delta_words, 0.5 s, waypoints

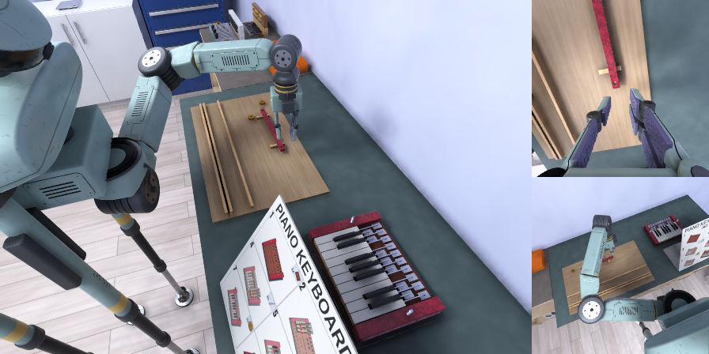R 38 539 689, 0 100 0, 100 0 8, 30. Base. Camera 641, -3 73 68, 100 4 0

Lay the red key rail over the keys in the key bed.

R left 57 down 13 away 165 ccw 12 B500500500
